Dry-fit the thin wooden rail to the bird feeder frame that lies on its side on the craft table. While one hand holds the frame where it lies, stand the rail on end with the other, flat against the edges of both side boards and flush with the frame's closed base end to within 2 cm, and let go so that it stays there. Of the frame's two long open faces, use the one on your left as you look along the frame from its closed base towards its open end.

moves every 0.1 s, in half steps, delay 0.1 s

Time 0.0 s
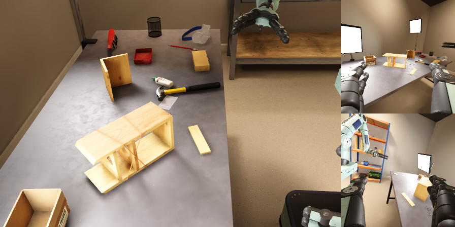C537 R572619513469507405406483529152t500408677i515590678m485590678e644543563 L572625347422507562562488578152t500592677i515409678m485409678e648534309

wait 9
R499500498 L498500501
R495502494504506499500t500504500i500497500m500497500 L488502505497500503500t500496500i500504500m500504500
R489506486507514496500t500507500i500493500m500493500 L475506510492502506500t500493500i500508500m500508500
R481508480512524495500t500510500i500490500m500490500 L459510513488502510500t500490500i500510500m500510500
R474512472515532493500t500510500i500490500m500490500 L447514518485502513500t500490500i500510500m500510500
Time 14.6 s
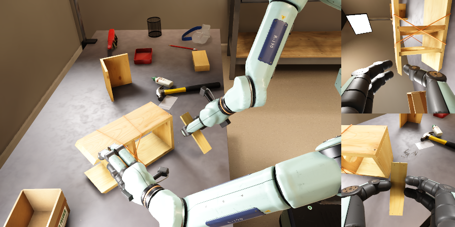C537 R507668444443571542567510574029t500473659i515525660m485525660e589560464 L448655396432511573507599492025t500524677i515477678m485477678e572603340

R486490467526496528500e512536420
R484494471527500530500e512548417
R483496476527502530500 L498500501
R482500478528504528500 L494500508
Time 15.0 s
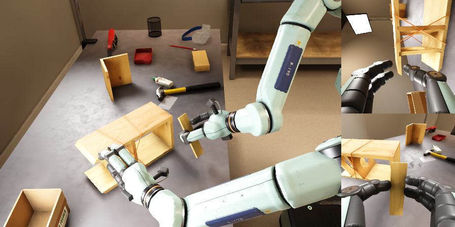C537 R503666438430548553563508577029t500473659i515525660m485525660e592570447 L448655396432511573507599492025t500524677i515477678m485477678e572603340

R482502481527508527500 L489504515
R480504485529512526500 L482504520
R480506491527512524500 L481506524
R479508497526512520500 L481504524
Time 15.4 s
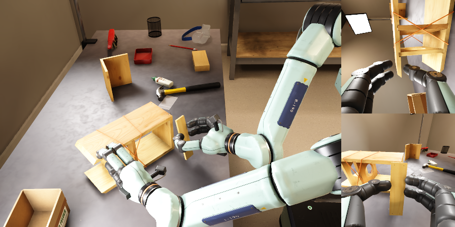C537 R499665434427523565567505574029t500473659i515525660m485525660e594590432 L446656399432511573507599492025t500524677i515477678m485477678e570606345

R480508501524514517500 L484504521500498500500
R483510504521514513500 L484502518
R484510508516510510500 L487502516
R482510512508504506500 L492502512
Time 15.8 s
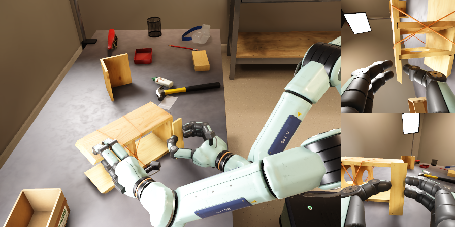C537 R495667435433503574574500567029t500473659i515525660m485525660e595612429 L442657403432511572508599492025t500524677i515477678m485477678e569610350

R483508514 L494498508
R490504510501500502500
hold
hold
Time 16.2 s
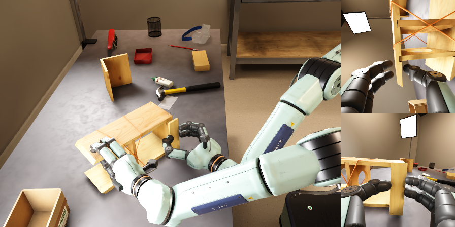C537 R492668437434500575575500566029t500473659i515525660m485525660e595617430 L441657405432511572507599492025t500524677i515477678m485477678e568611352

hold
hold
Lt500498500i500502500m500502500
L500500500t500495500i500505500m500505500
L500502500t500495500i500505500m500505500
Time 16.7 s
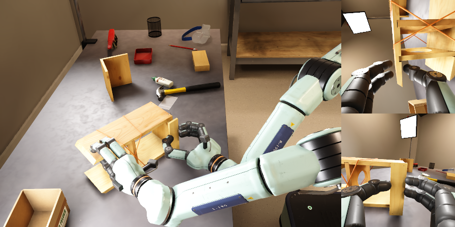C537 R492668437434500575575500566029t500473659i515525660m485525660e595617430 L441657405432511572507599492023t500523677i515478678m485478678e568611352

Lt500495500i500505500m500505500
Lt500495500i500505500m500505500
Lt500495500i500505500m500505500
Lt500495500i500505500m500506500
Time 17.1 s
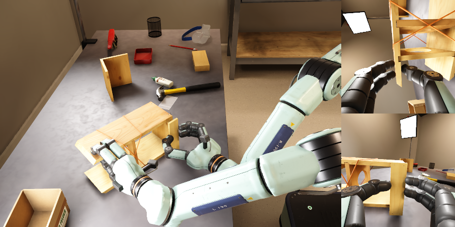C537 R492668437434500575575500566029t500473659i515525660m485525660e595617430 L441657405432511572507599492011t500517677i515484678m485484678e568611352

Lt500498499i500502499m500502499
Lt500496498i500504498m500504498
hold
Lt500494498i500505498m500505498
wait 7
R492502506t500504499 Li500504499
R487504513t500503499i500496499m500497499 Lt500496499m500504499
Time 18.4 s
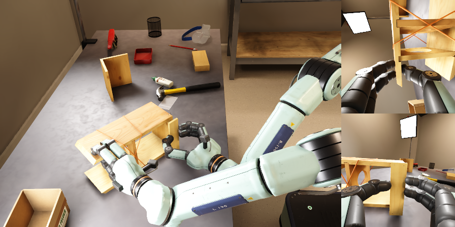C537 R492668437434500575575500566029t500473659i515525660m485525660e595617431 L441657405432511572507599492008t500516677i515485678m485485678e568611352

R486506514501502502500i500497499
R487504513t500503499m500498499
R490504510i500498499
R492500506t500502499
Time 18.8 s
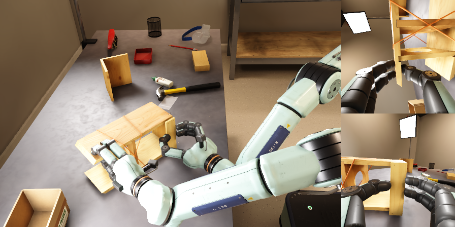C537 R489669440435499576576500565029t500473659i515524660m485524660e594621432 L441657404432511572507599492009t500516677i515484678m485484679e568611352

Li500504499
R498500501
R500502503
Rm500499500
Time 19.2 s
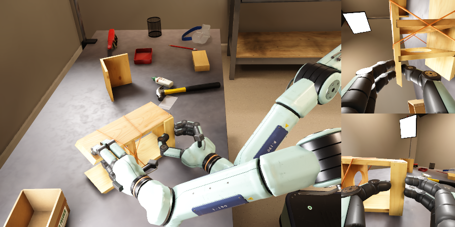C537 R489669441435499576576500565029t500473659i515524660m485524660e594622433 L441657405432511572507599492009t500516677i515484679m485484679e568611352

R498504501
hold
hold
hold
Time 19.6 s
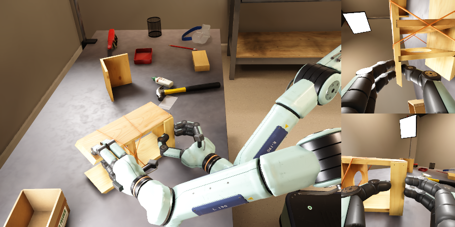C537 R489670441435499576576500565029t500473659i515524660m485524660e594622433 L441657405432511572507599492009t500516677i515484679m485484679e568611352

Rt500501500i500499500 Lt500497499i500503499m500503499
Rt500501500i500499500m500499500
Rt500499500i500501500m500501500
hold
Rt500498500i500502500m500502500
Rt500498500i500502500m500502500
Rt500498500i500503500m500503500
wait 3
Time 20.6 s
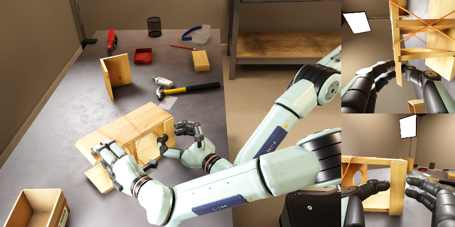C537 R489670441435499576576500565035t500470659i515528660m485528660e594623433 L441657405432511572507599492009t500516677i515484679m485484679e568611352

hold
hold
Lt500499499i500502499m500502499
Lt500499500i500501500m500501500
Lt500501500i500499500m500499500
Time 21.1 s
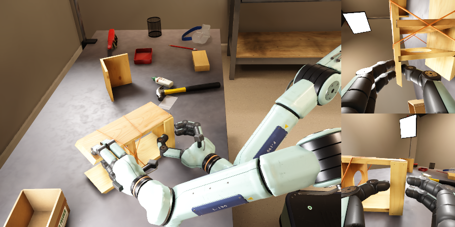C537 R489670441435499576576500565036t500470659i515528660m485528660e594623433 L441657405432511572507599492010t500516677i515484679m485484679e568611352

hold
Lt500501500i500499500m500499500
Lt500502500i500499500m500499500
Lt500505500i500495500m500495500
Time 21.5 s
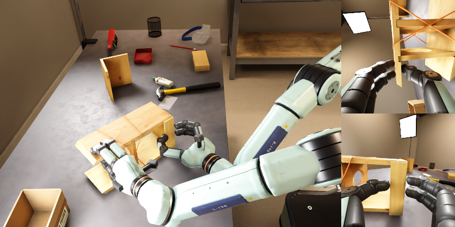C537 R488670441435499576576500565036t500470659i515528660m485528660e594623433 L441657405432511572507599492012t500518677i515483679m485482679e568611352

Lt500508499i500493499m500493499
Lt500507499i500493499m500493499
Lm500496500
Lt500502500i500498500
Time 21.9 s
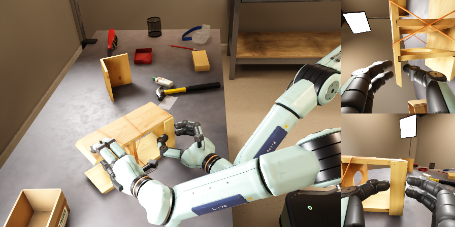C537 R488670441435499576576500565036t500470659i515528660m485528660e594623433 L441657405432511572507599492027t500525676i515476678m485476678e568611352

hold
hold
hold
Rt500498500i500502500m500502500
Rt500495500i500505500m500505500
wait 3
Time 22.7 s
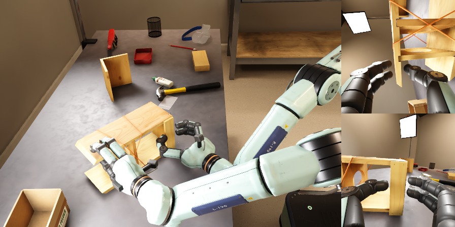C537 R488670441435499576576500565045t500465659i515533660m485533660e594623433 L441657405432511572507599492028t500526676i515475678m485475678e568611352

hold
R503500497 L503498497
R508500494 L508498494
R514500486 L516496484
R521500475 L522496474
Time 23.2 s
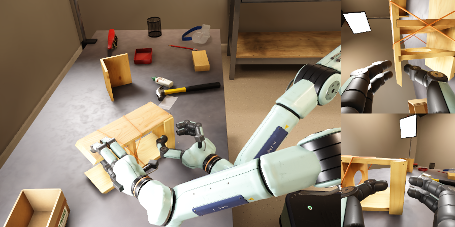C537 R490670440435499576576500565045t500465659i515533660m485533660e595622432 L442657404432511572507599492028t500526676i515475678m485475678e569609349

R530496465499500498500 L532494461
R538490458496500495500 L542494453
R543480454491500492500 L546486446
R544472453488502489500 L546478446
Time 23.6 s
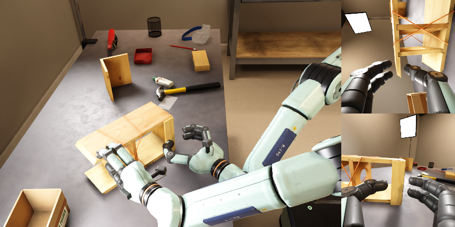C537 R496669432434502575575500566045t500465659i515533660m485533660e597614427 L449656395431511572507599492028t500526676i515475678m485475678e574601337

R540468457488502489500 L543472452
R532470466490502490500 L535470461
R519478479492500494500 L524476473
R508490491495500497500
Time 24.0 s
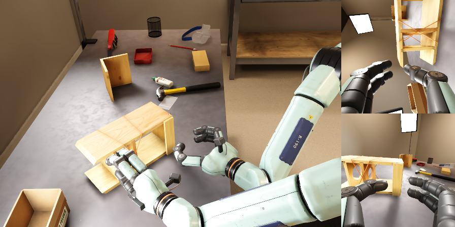C537 R504663423435513575576500565045t500465659i515533660m485533660e599602424 L458650385431511572507599492028t500526676i515475678m485475678e579592328

L502498499
hold
hold
hold
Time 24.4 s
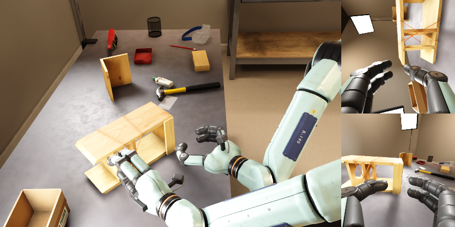C537 R504662423435515575576500565045t500465659i515533660m485533660e599601424 L458649384432511572507599492028t500526676i515475678m485475678e579592328

hold
hold
hold
hold
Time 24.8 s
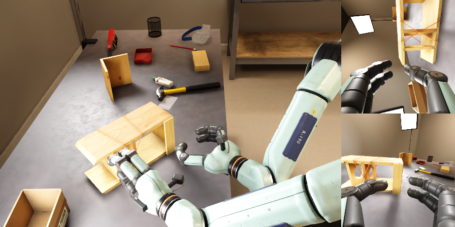C537 R504662423435515575576500565045t500465659i515533660m485533660e599601424 L458650384432511572507599492028t500526676i515475678m485475678e579592328

hold
hold
hold
hold
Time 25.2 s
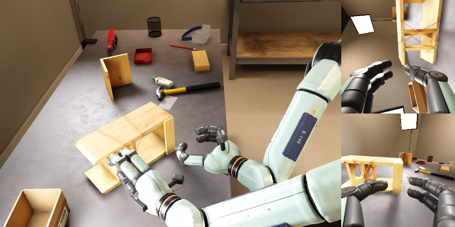C537 R504662423435515575576500565045t500465659i515533660m485533660e599601424 L458650384432511572507599492028t500526676i515475678m485475678e579592328

done
